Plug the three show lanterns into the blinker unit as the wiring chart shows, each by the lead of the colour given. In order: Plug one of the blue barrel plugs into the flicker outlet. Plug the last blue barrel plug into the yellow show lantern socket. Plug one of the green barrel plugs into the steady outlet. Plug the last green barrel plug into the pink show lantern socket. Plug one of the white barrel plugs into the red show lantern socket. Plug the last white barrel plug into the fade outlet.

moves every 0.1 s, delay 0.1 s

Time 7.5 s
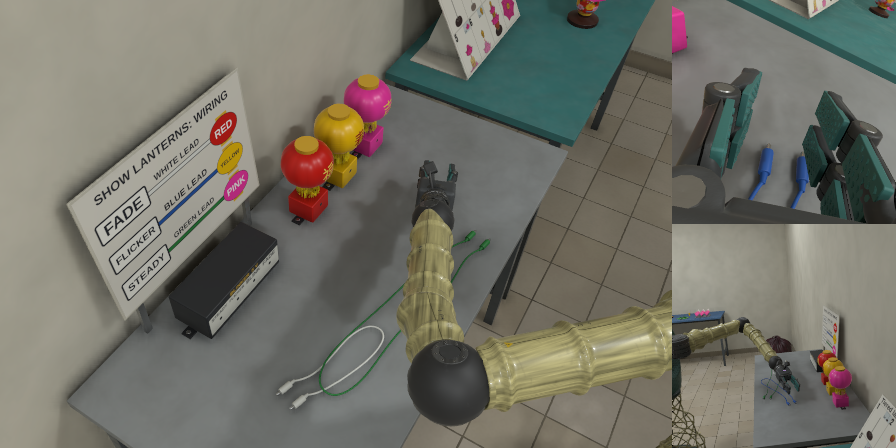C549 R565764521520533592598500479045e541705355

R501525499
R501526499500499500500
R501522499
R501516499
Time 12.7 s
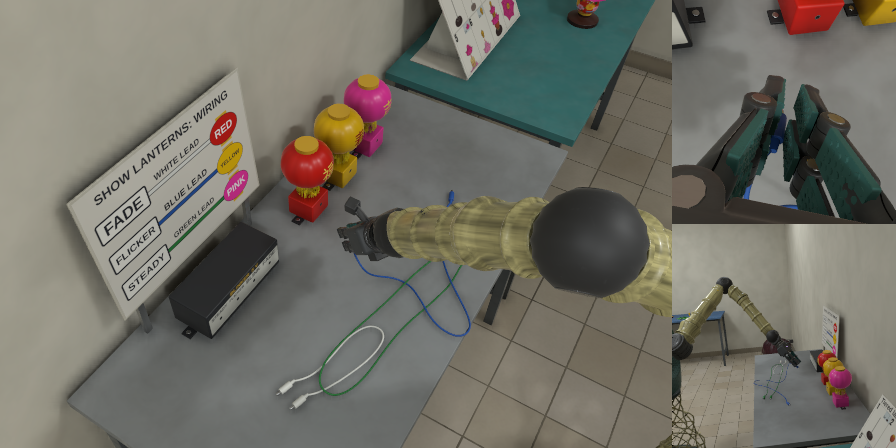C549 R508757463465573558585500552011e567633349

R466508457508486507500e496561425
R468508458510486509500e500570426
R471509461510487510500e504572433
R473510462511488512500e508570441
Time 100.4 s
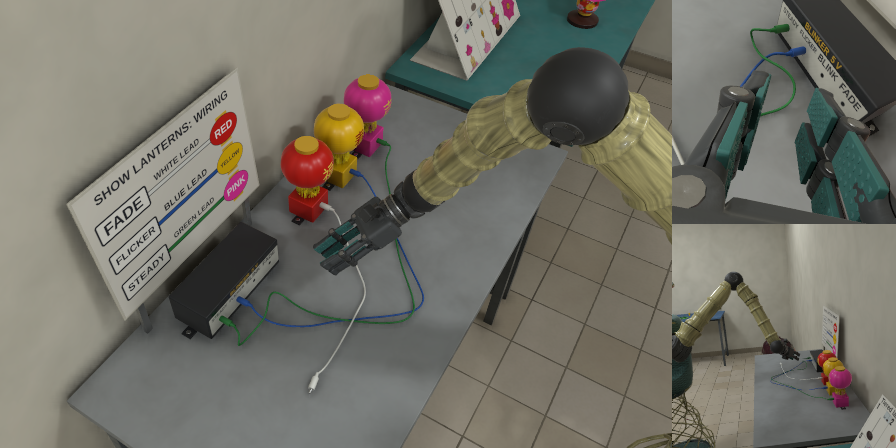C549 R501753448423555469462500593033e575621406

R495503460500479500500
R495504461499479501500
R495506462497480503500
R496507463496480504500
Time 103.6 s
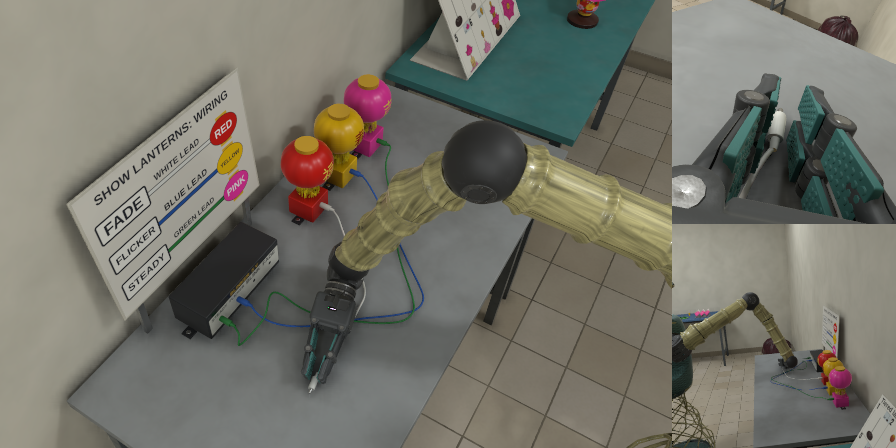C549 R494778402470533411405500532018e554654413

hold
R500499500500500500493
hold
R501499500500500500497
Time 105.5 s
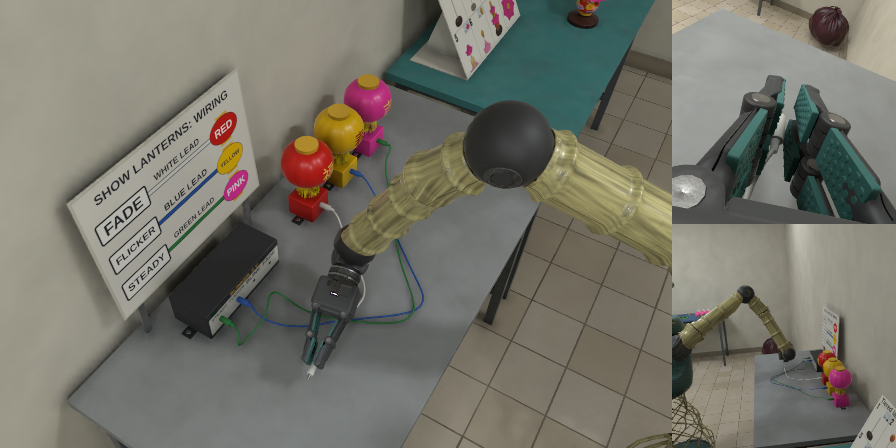C549 R494765404462539416409500541012e562639406

R498491510510515494500
R498492511510515494500
R498492512510515494500
R497493512509516493500
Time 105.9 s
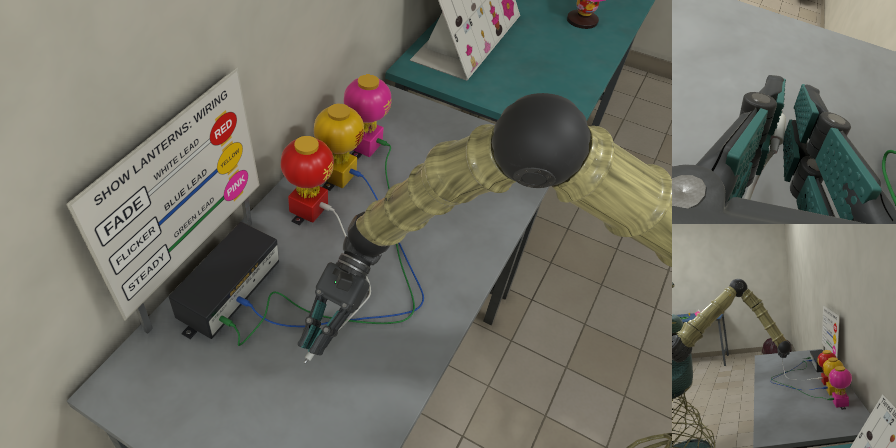C549 R493761409450554432420500560012e567630395

R497494513508517493500
R497494513507517494500
R497495514505518495500
R497496516504518495500
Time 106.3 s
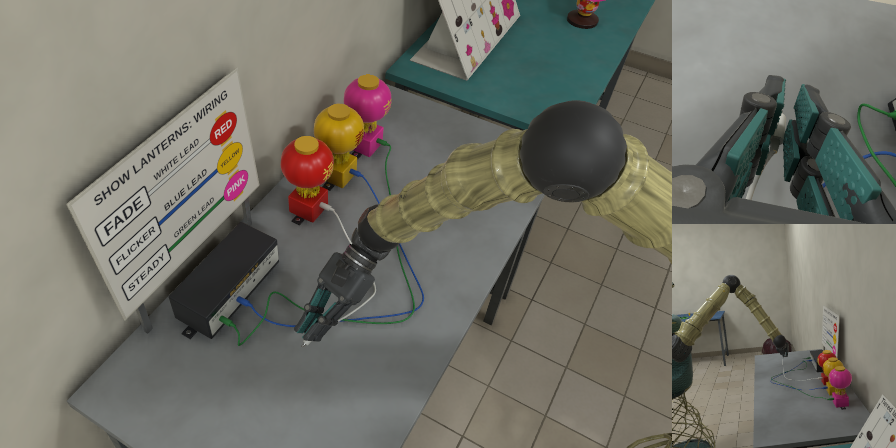C549 R492758415442565452437500578012e572625384

R497497517503519497500
R498498518501519499500e507495489
R499499518500519500500e505497491
R498500518500519500500e503499488
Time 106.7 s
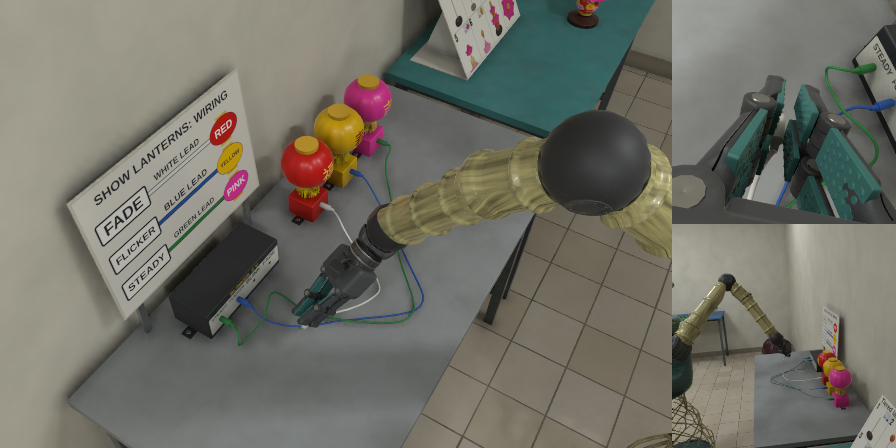C549 R491757422433569471461500592012e574623379

R498502518501520500500e501501486
R498503518501520501500e502499496
R499504518500519503500e501499501
R500505518500518504500e497506491
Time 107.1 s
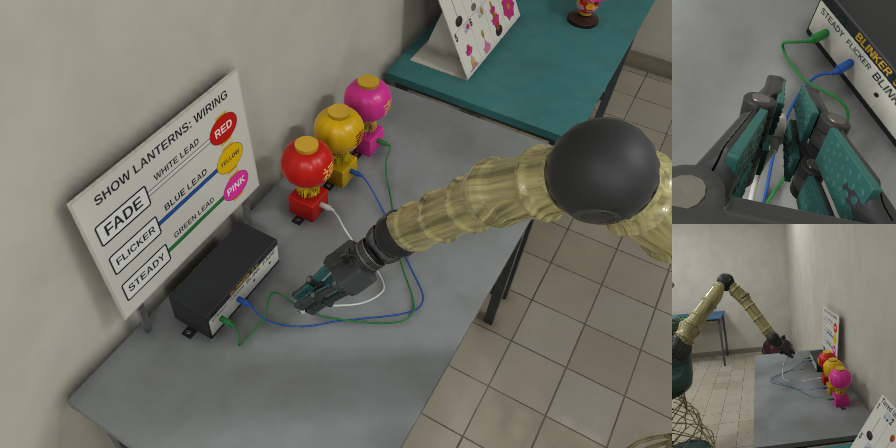C549 R490758431426567494492500600012e575623377

R501506516500518506500e493513482
R501506514501517509500e492515484
R501507514502517510500e490518483
R502509515502517511500e489520484
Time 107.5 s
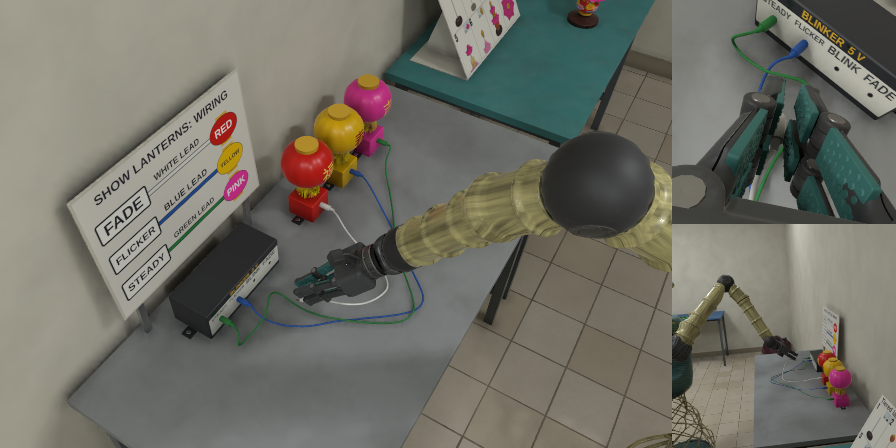C549 R491761438420559514517500598012e572628371

R501509513503516511500e487527475
R501509512504515511500e487530475
R502509512505515512500e487526484
R502511512505515512500e487524492
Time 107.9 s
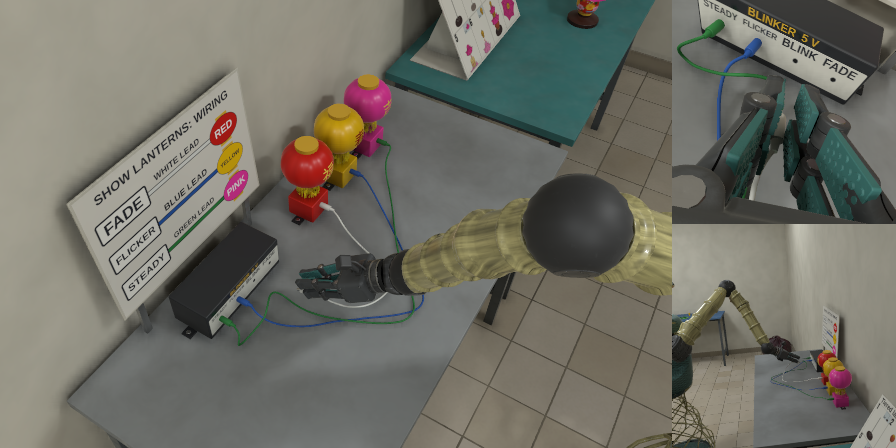C549 R491764443418547532537500593012e567638364

R498511512505513510500e487527489
R494511511504511507500e488529485
R490509510503507505500e489525490
R488507509502503503500e491517499
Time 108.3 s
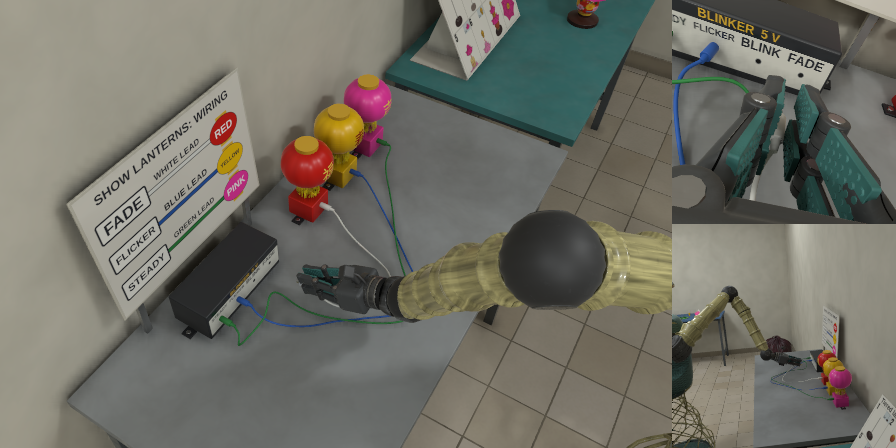C549 R490768449420534549553500585012e561649361

R489504507501501501500
R493501505
hold
hold
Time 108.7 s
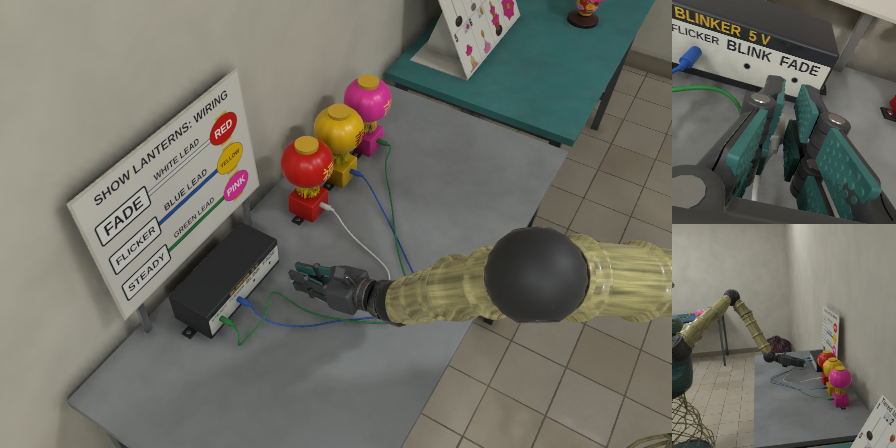C549 R486770452420532551554500584012e560651362

hold
R489501511
R480502521500501501500
R480503521e491506520
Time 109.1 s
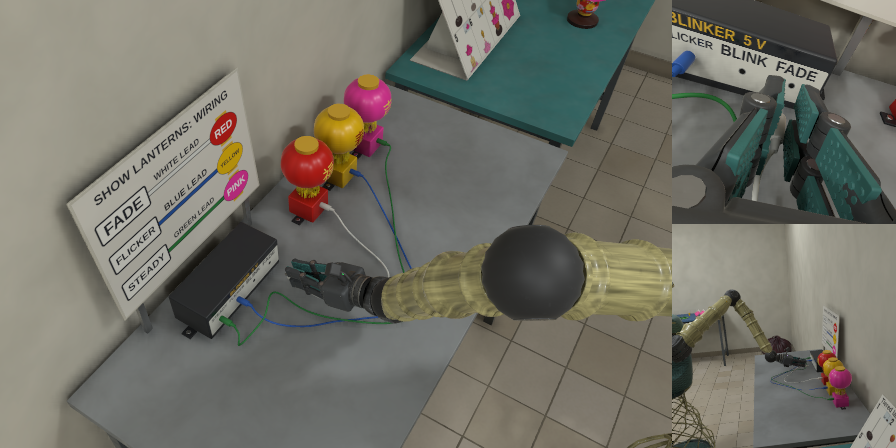C549 R482770456420532552555500584012e558653365

R486501514
R491499507
R493499504
R494500504
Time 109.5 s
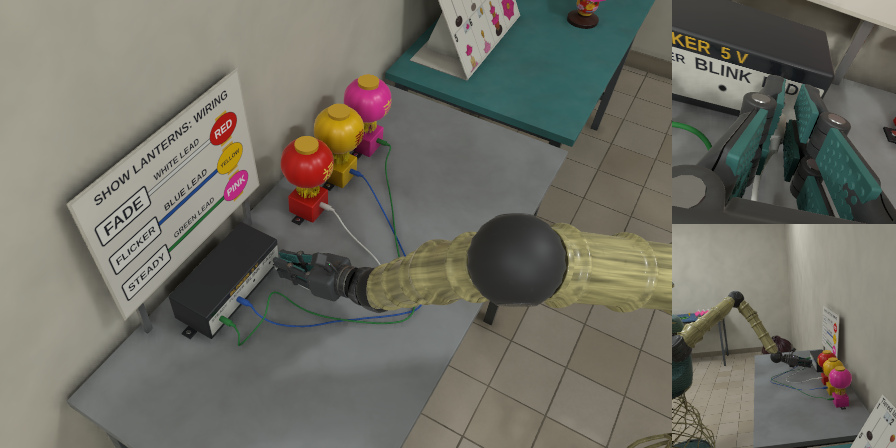C549 R477771461420531552555500584012e556654370

R495499503
R496499502
R496499502
hold
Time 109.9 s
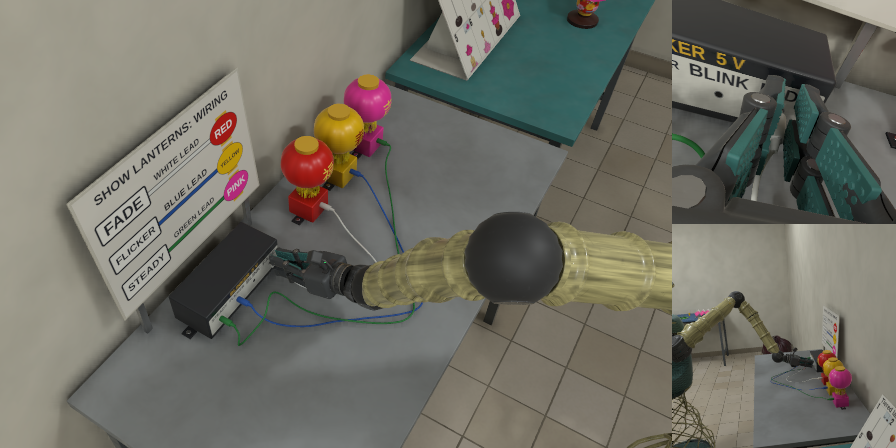C549 R476771462421532552555500584012e556655371

R498499502
hold
hold
R495499503
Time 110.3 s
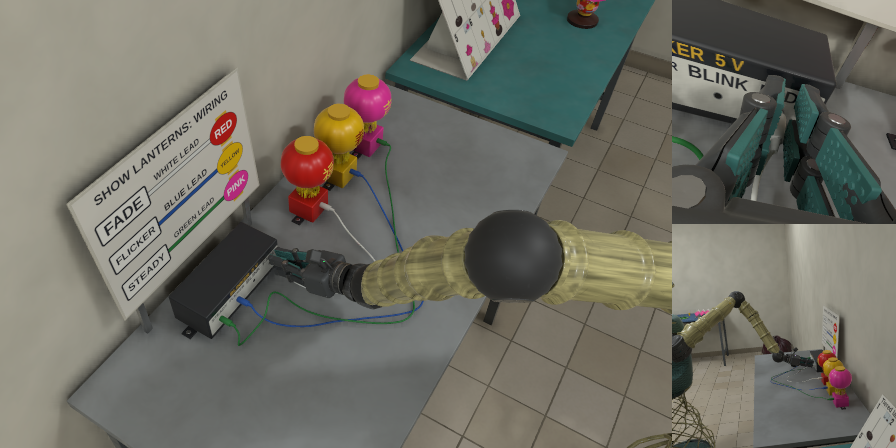C549 R476770462421532551554500584012e556654371

R492499505
R491499506
R490499506501500501500
R492499505
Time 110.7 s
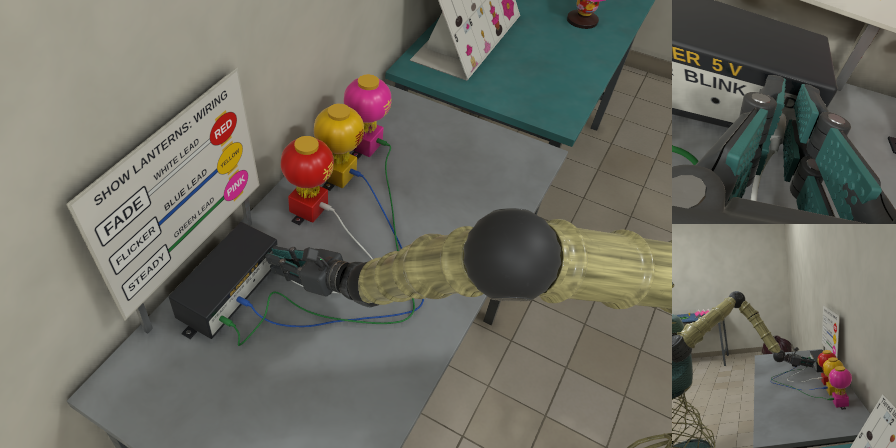C549 R474770463421533551555500584012e555655372

hold
hold
R498500501
R501500499e499503498
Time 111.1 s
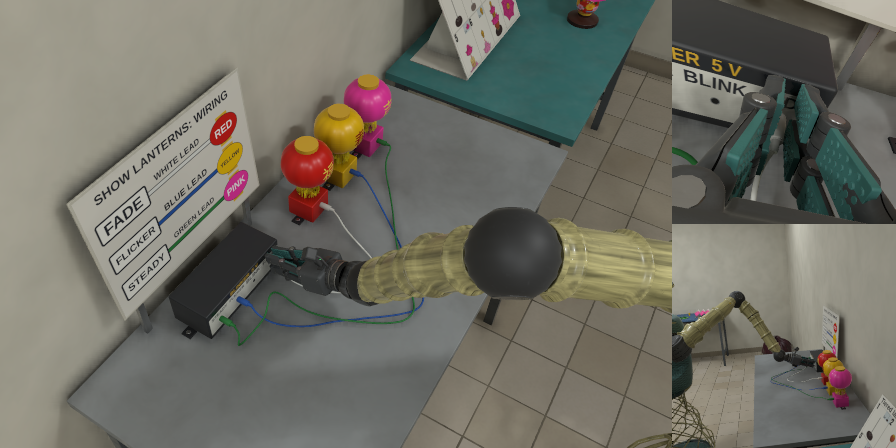C549 R474770463421533551555500584012e555655372

R502500498
hold
hold
R500500499500500500518
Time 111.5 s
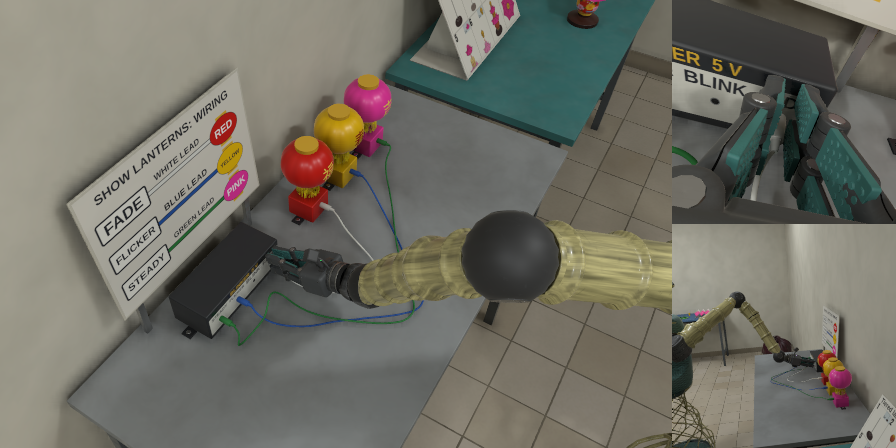C549 R474770463420531552555500584012e555655372

R500500500
hold
hold
hold
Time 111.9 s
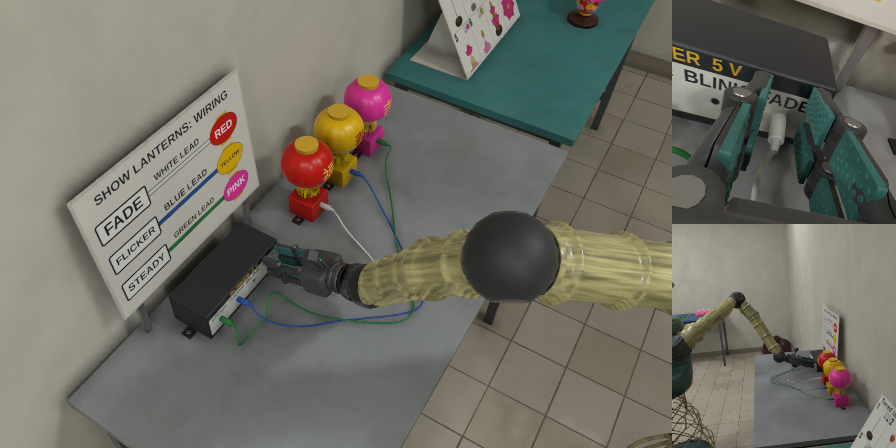C549 R474771463420531552555500584030e555655372

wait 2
R502498498
R505495496
R511489493
R517484490500500499504
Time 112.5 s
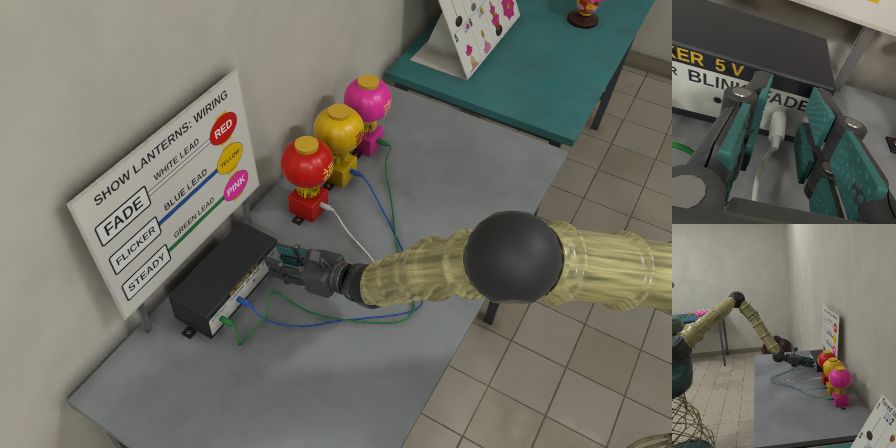C549 R476769461420531552555500584030e557653370

R521478487498500497500e518470492
R523475485496500494511e524459496
R523472486494500490500e530450502
R522472486492500487518
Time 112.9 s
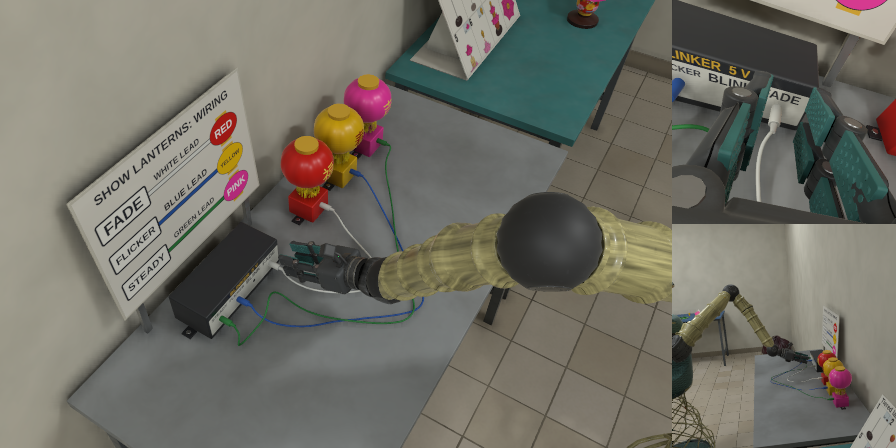C549 R487757455424543549555500584031e566637367

R521474487491500486500
R519476488492500486514
R514482491493499489500
R509488494495499493500
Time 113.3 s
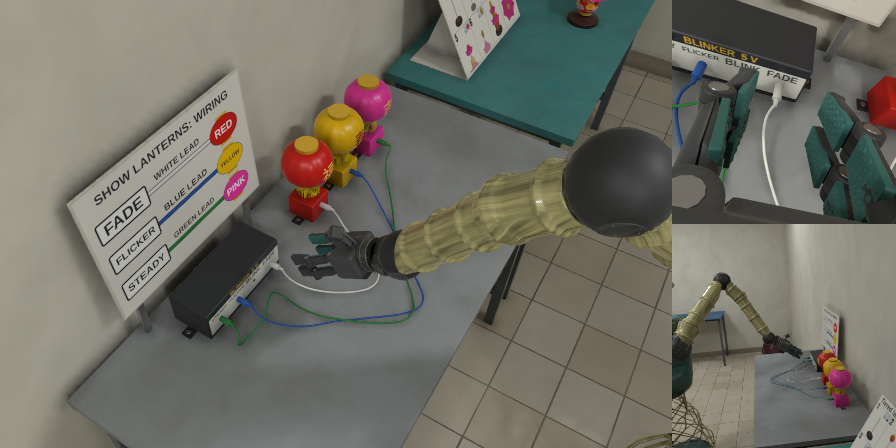C549 R494749450432559544554500584050e580618372

R504496498498500496500
R501499499
hold
hold
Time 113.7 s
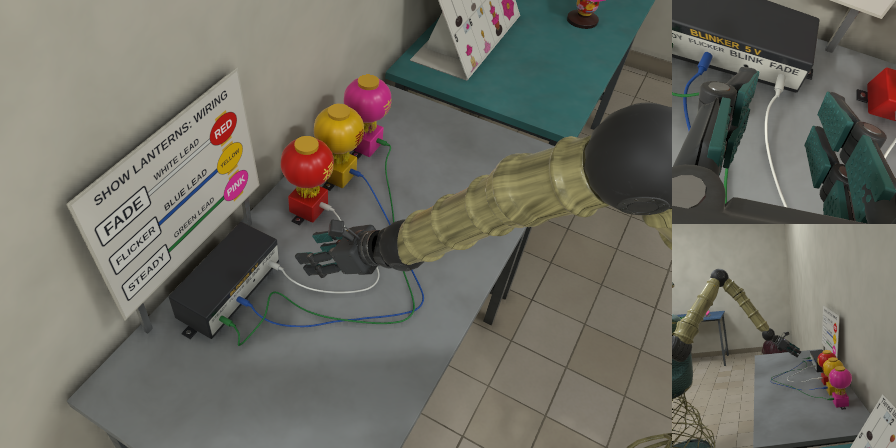C549 R495748449434562543554500584050e583615373

hold
hold
hold
hold
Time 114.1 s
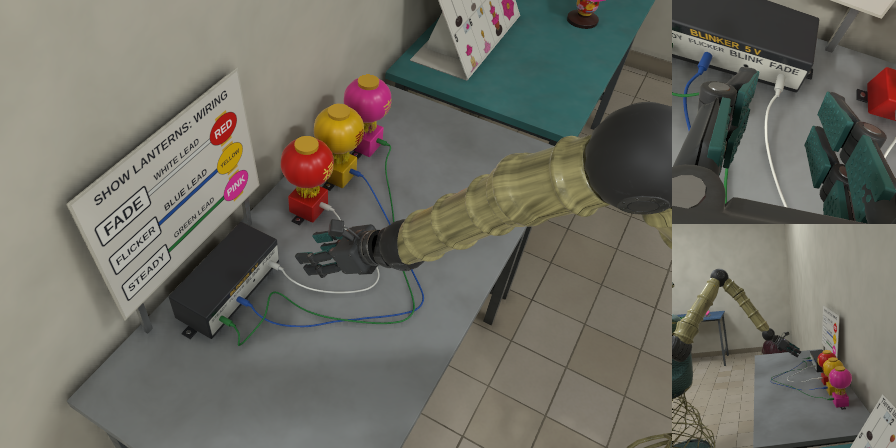C549 R495748449434562543554500584050e583615373

hold
hold
hold
hold
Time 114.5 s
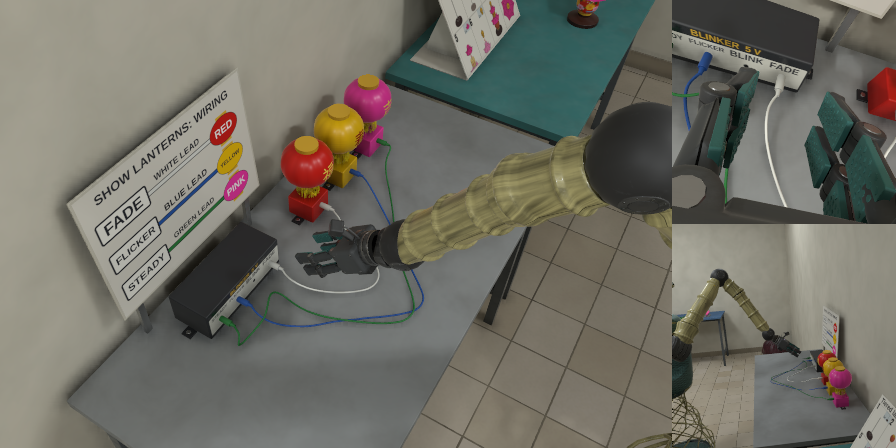C549 R495748449434562543554500584050e583615373

hold
hold
hold
hold
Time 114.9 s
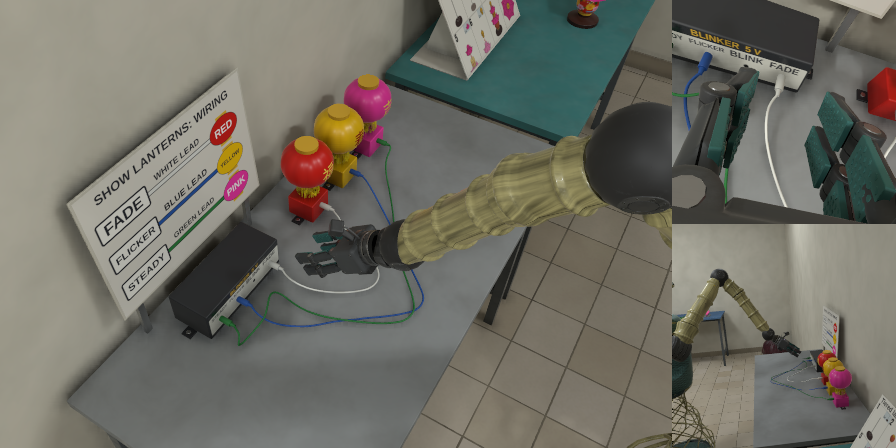C549 R495748449434562543554500584050e583615373

done
